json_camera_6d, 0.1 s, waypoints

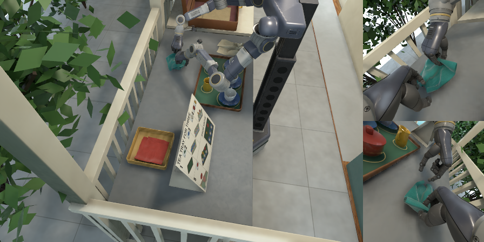R -15 -486 1845, 0 57 82, -21 80 -56, 0, tips 16 39 123, 17 54 124, 7 45 63, -10 43 56, -22 42 51. L 7 -402 1752, 4 45 89, 87 42 -26, 22, tips 15 -21 124, 15 -72 126, 6 -44 74, -10 -40 66, -21 -39 59. Base. Camera 1270, 0 -57 -82
{"right": {"position": [-0.015, -0.486, 1.845], "rotation": [0.979, 0.169, -0.117, -0.206, 0.802, -0.560], "gripper": 0.000, "thumb": [0.016, 0.039, 0.123], "index": [0.017, 0.054, 0.124], "middle": [0.007, 0.045, 0.063], "ring": [-0.010, 0.043, 0.056], "little": [-0.022, 0.042, 0.051]}, "left": {"position": [0.007, -0.402, 1.752], "rotation": [0.492, -0.784, 0.377, 0.869, 0.422, -0.257], "gripper": 0.022, "thumb": [0.015, -0.021, 0.124], "index": [0.015, -0.072, 0.126], "middle": [0.006, -0.044, 0.074], "ring": [-0.010, -0.040, 0.066], "little": [-0.021, -0.039, 0.059]}, "base": [0.000, 0.000, 0.000]}

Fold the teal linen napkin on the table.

{"right": {"position": [-0.015, -0.485, 1.844], "rotation": [0.976, 0.180, -0.121, -0.217, 0.801, -0.558], "gripper": 0.000, "thumb": [0.016, 0.045, 0.121], "index": [0.017, 0.050, 0.122], "middle": [0.007, 0.044, 0.064], "ring": [-0.010, 0.043, 0.056], "little": [-0.022, 0.042, 0.051]}, "left": {"position": [0.006, -0.402, 1.756], "rotation": [0.493, -0.784, 0.378, 0.869, 0.424, -0.254], "gripper": 0.022, "thumb": [0.015, -0.022, 0.124], "index": [0.015, -0.072, 0.126], "middle": [0.006, -0.043, 0.074], "ring": [-0.010, -0.040, 0.066], "little": [-0.021, -0.039, 0.060]}, "base": [0.000, 0.000, 0.000]}
